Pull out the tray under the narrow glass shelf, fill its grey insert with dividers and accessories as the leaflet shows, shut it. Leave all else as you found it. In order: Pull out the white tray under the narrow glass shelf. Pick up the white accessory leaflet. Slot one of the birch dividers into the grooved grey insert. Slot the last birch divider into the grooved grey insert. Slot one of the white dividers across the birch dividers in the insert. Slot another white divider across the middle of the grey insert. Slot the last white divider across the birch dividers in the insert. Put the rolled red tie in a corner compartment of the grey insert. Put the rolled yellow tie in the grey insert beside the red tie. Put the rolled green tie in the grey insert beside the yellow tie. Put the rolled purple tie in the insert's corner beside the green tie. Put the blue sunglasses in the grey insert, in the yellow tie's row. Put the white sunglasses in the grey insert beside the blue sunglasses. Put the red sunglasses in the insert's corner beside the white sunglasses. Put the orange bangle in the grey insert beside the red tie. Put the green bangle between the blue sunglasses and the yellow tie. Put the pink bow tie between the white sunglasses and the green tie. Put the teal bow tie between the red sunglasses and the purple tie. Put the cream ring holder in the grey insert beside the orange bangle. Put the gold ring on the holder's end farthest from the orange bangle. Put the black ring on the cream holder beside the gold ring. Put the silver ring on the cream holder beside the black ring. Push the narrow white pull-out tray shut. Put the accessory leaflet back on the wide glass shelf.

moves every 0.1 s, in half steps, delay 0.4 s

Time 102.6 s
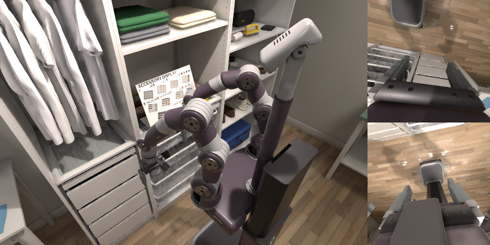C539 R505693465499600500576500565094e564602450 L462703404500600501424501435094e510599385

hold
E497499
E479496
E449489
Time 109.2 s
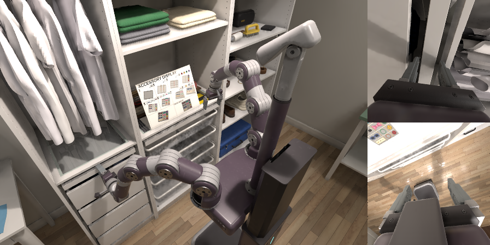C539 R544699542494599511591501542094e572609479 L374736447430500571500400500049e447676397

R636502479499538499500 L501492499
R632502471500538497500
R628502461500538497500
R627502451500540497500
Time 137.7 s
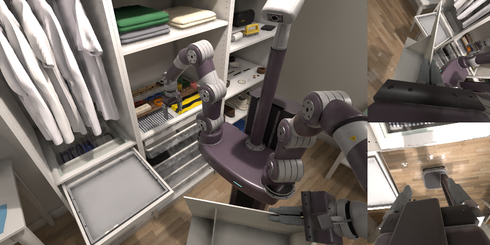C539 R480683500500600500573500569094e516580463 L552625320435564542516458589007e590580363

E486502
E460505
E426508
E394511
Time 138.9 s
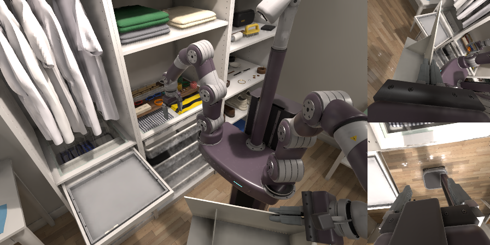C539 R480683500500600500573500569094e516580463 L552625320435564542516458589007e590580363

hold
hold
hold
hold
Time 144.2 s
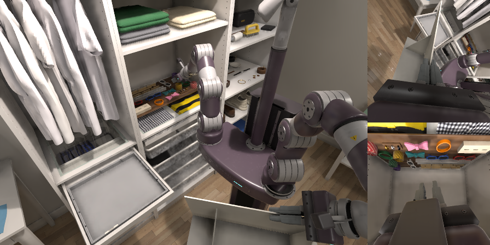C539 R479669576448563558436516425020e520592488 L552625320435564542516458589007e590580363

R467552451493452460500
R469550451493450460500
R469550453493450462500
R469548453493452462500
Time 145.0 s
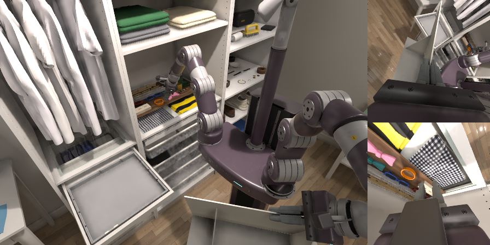C539 R463694554469594514520521404020e503598498 L552625320435564542516458589007e590580363

R484526475496472478500
R495508489
hold
R504496499501500502500
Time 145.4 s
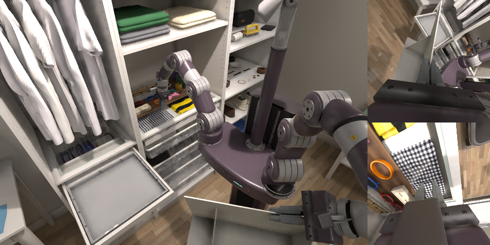C539 R456704545494600502557505418020e490606499 L552625320435564542516458589007e590580363

hold
hold
B499494500
B498484499
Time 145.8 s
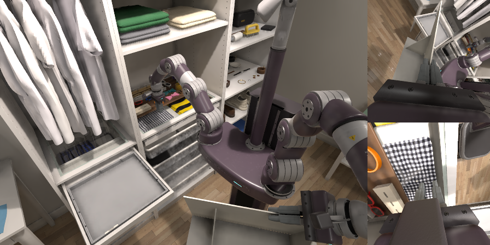C539 R454707543500600500563500422020e488608499 L552625320435564542516458589007e590580363

B497473499
B497463498
B496454497
B494446497
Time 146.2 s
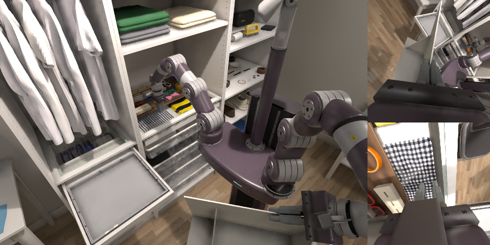C539 R454706543500600500563500423020e488608500 L552625320435563542516458589007e589580364

B494440497
B494437496
B493437496
B493438497
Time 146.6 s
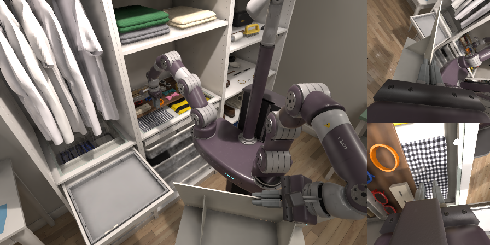C539 R446706556500600500563500422020e480608513 L542625333435563542517458589007e580580376

B494441497
B495446497
B495454497
B496462498
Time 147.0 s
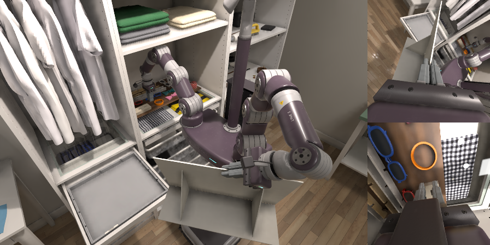C539 R432707580500600500562500422020e466608536 L526625355436564543518458589007e565580397

B497472499
B498483499
hold
hold
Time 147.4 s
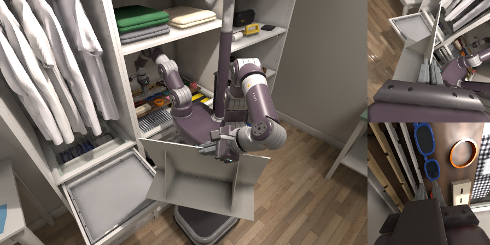C539 R420707601500600500561500421020e453607556 L511625376436564543518458589007e551580416

hold
hold
hold
hold
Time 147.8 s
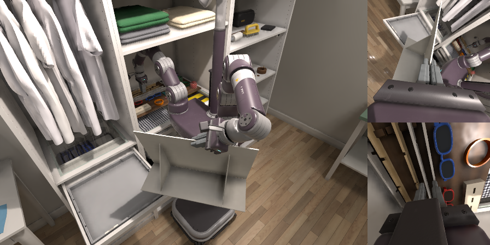C539 R416707608500600500561500421020e449607563 L507625382436564543519458589007e546580423

hold
hold
hold
hold
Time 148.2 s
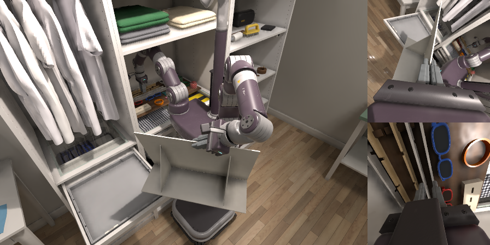C539 R416706607500600500561500421020e449608563 L507625382436564543519458589007e546580423

hold
hold
hold
R496500501
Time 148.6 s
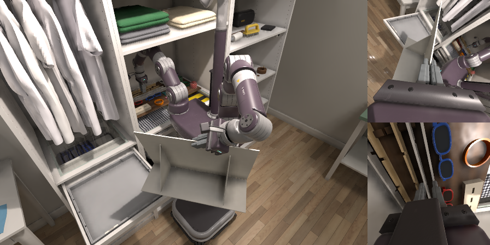C539 R416706607500600500561500421020e449608563 L507625382436564543519458589007e546580423

R473506515500498500500
R452516526500496500500
R452528526500496500500
R466534519500496500500
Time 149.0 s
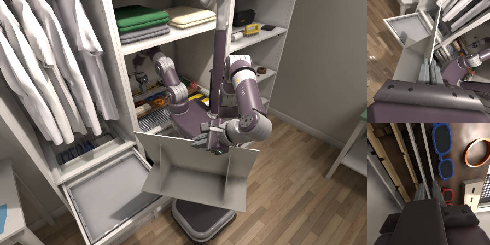C539 R416707607500600500561500421020e449608563 L507625382436564543519458589007e546580423

R484536509
R498534501
R503520497
hold
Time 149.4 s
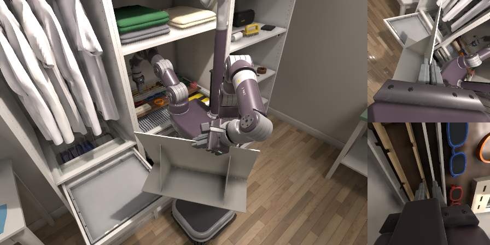C539 R408710612500600500563499422020e444616566 L507625382436564543519458589007e546580423

hold
hold
R500498500500500500480
hold
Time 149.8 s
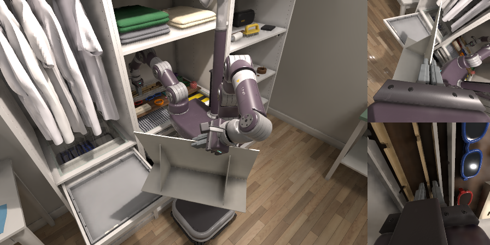C539 R406717613500600500564499423020e442621568 L507625382436564543519458589007e546580423

hold
hold
hold
hold
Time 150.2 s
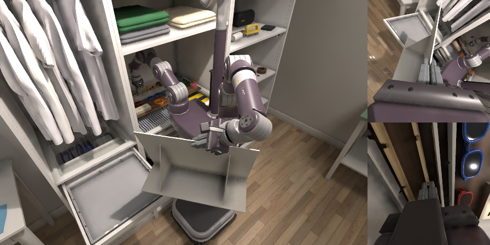C539 R406717613500600500564499423005e442621568 L507625382436564543519458589007e546580423

R501472497
R503446497
R511432488503500503500
R518432479506500504500
R513454483
hold
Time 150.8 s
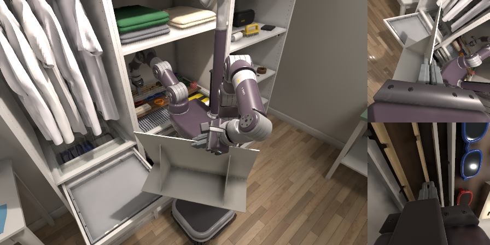C539 R406715613500600500564500423005e442620568 L507625382436564543519458589007e546580423

hold
hold
hold
hold
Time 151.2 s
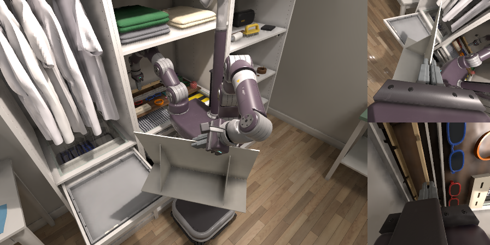C539 R409703610498600503564504423005e446609563 L507625382436564543519458589007e546580423

R505496496
R506496498
R504496499
hold
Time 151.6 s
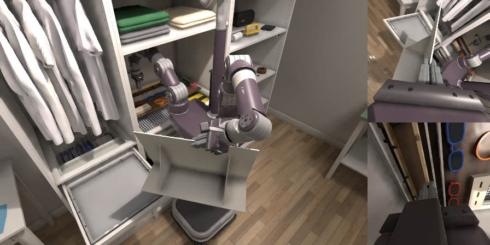C539 R408703611498600502564503423005e446610563 L507625382436564543519458589007e546580423

hold
hold
B500503500
B501511500
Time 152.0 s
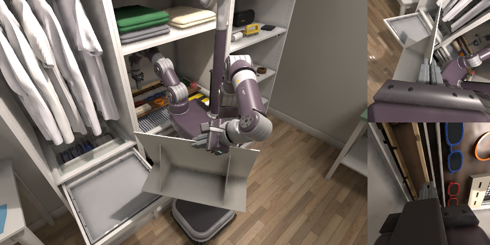C539 R409702610498600503564503423005e447609563 L507625382436564543519458589007e546580423

B503522500
B504533500
B505544500
B506553499
B507559499
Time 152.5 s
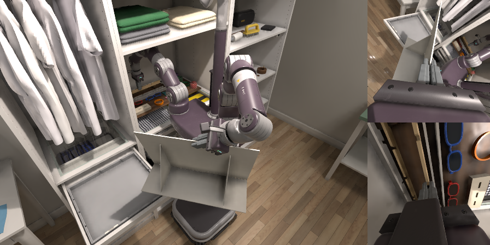C539 R410703609498600502564503423005e448609561 L508625381436564543519458589007e547580422

B507563500
B507565500
B507566499
B507563499
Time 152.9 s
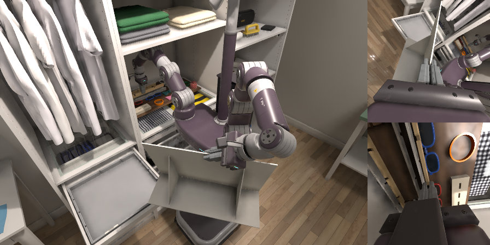C539 R420702594498600503563503423005e458608545 L518625365436564544519458589007e557580406

B507558500
B506551500
B505543500
B504533500
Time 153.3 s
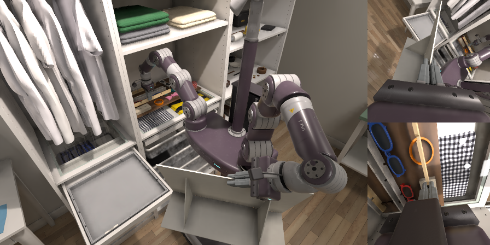C539 R437702567498600503563503423005e476609517 L535625339436564544519458589007e576580377

B502521500
B501509500
hold
hold
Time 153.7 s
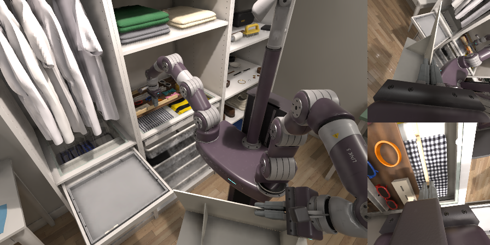C539 R449702549498600503563504423005e487609501 L546625320436563544519458589007e586580361

hold
hold
hold
hold
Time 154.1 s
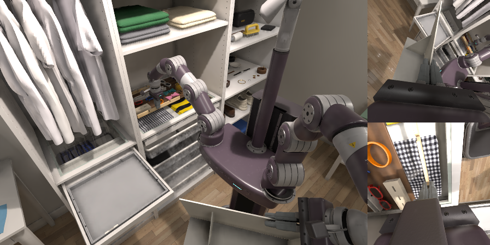C539 R451702546498600503563503423005e488609499 L548625317436563544519458589007e587580359

hold
hold
R536500457500488500500
R572498411500474500500
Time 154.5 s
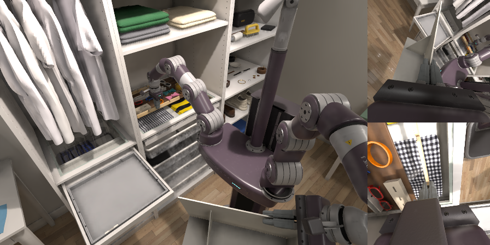C539 R450702547498600503563503423005e488609499 L548625318436564544519458589007e587580359

R588496391500468500500
R590496388499468498500
R586500390497468497500
R578504390497468497500
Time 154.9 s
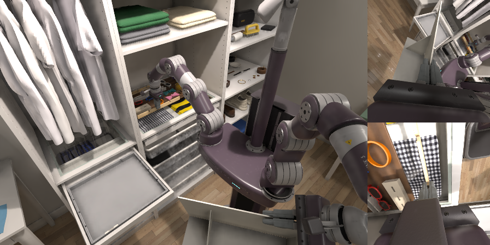C539 R455703541498600503568504427005e492602494 L547625319436564543519458589007e587580359

R565506384499466496500
R550506376499464496500
R530508368497464497500
R511512366497464499500
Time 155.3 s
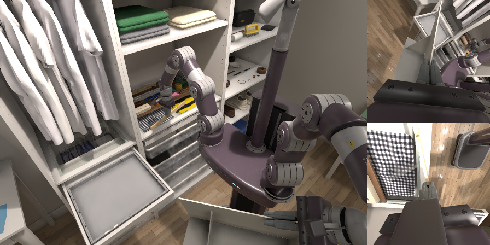C539 R471703520497600503582504443005e500592484 L548625318436563544519458589007e587580359

R487514370497464499500
R467516374497466499500
R451520377496468499500
R440520381496468499500
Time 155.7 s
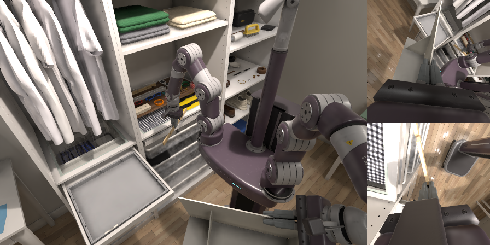C539 R482705494499600503594502465005e505586470 L548625318436564544519458589007e587580359

R428520385496468499500
R421518389496468499500
R415518395494468502500
R411518401494466502500
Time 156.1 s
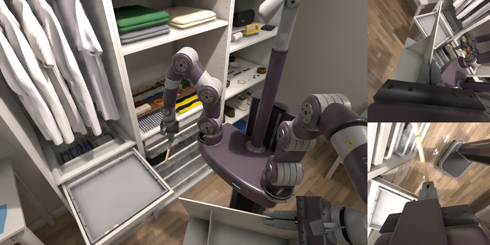C539 R475708468499600503599501489005e500586458 L548625318436563544519458589007e587580359

R404518407496466501500
R399518411498468501500
R395518417498470501500
R393518419496468501500
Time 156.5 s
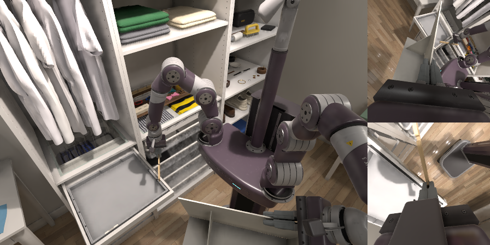C539 R456713441500600502599500516005e484594442 L548625318436564544519458589007e587580359

R392518422496468501500
R393516424496468501500
R400516427499470503500
R414520438499474503500
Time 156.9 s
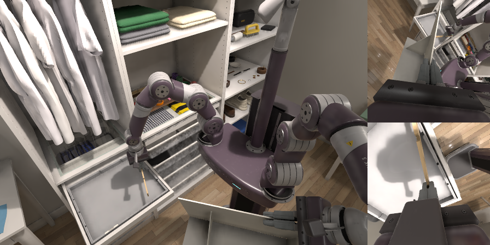C539 R438716425500600502593499536005e475602434 L548625317436564544519458589007e587580359

R443524460499482503500
R473524482
R492514494
hold
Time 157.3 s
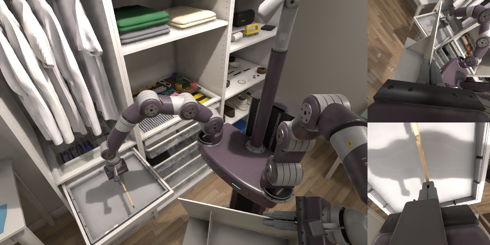C539 R415720409501600501582498557005e464617425 L548625318436564544519458589007e587580360

hold
hold
hold
hold
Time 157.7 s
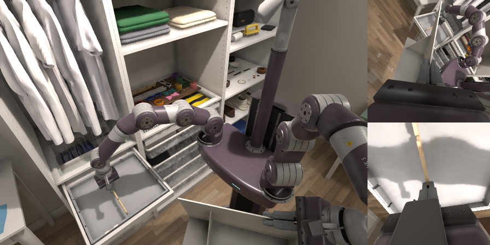C539 R407725403500600501578499563005e459627422 L548625318436564544519458589007e587580360

hold
R501498504
hold
R501498504
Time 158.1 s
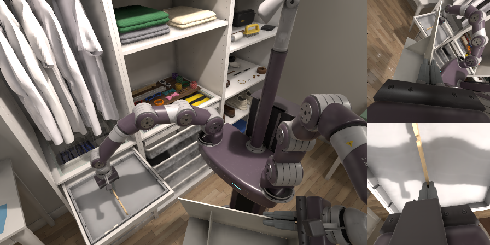C539 R407725403500600501578500563005e459627422 L548625317436564544519458589007e587580360

hold
hold
hold
hold
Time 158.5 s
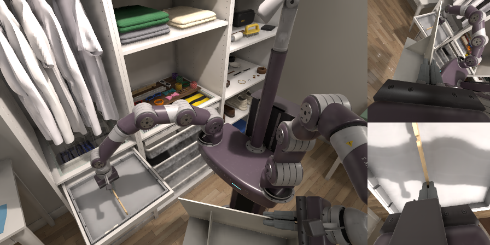C539 R407725403500600501578500563005e459627422 L548625318436564544519458589007e587580360

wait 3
R503508497498500501500
R504516492499498503500
R504520494499498503500
R504522499
R503524501
R501524502
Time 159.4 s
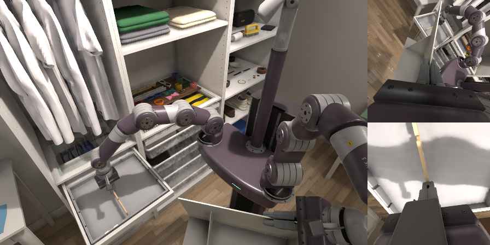C539 R407727402499600500577500563005e459628422 L548625318436564544519458589007e587580360

R501524502
R503522501
hold
R503510501
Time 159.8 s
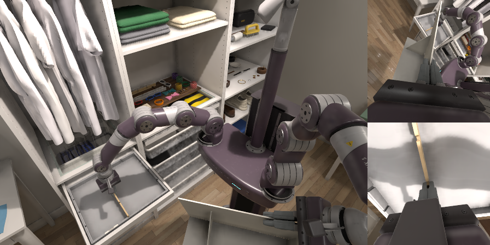C539 R407732402499600500577501564005e459630421 L548625318436564544519458589007e587580360

hold
hold
hold
hold
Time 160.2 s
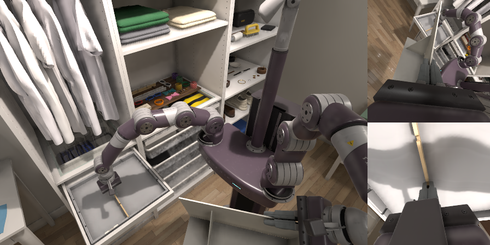C539 R407734402499600499577502564005e458633421 L548625318436563544519458589007e587580360

hold
R503510501500500500512
hold
hold
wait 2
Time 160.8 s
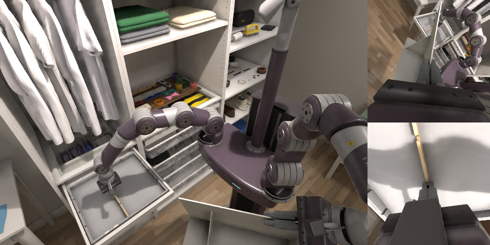C539 R407734402499600499577501564006e458633421 L548625318436563544519458589007e587580359

hold
hold
hold
R500456500
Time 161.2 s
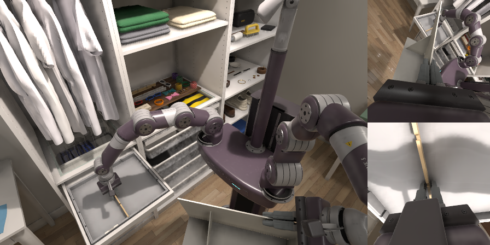C539 R407736402499600500577501564017e458634421 L548625317436564544519458589007e587580360

R504414505500502500500
R520406529500510500500
R540426558500520500500
R559452584500530500500
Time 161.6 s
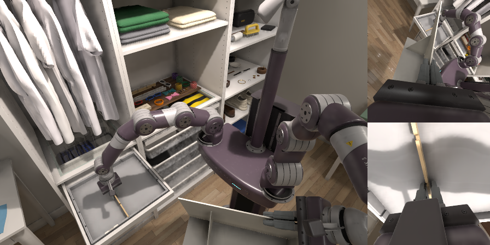C539 R407733402499600500577501564017e458631421 L548625317436564544519458589007e587580360

R572472603501536497500
R579482611501538497500
R579484613502540499500
R579484613502542499500
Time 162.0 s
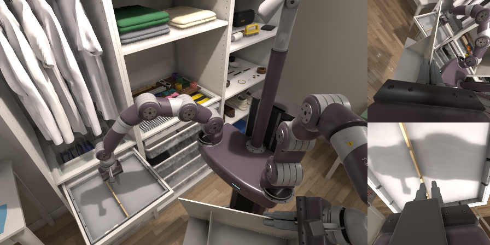C539 R413718410498600499583502555017e463618426 L548625317436563544519458589007e587580360

R577484614501542497500
R576484616501542497500
R572484617502544499503
R568484619502542499500
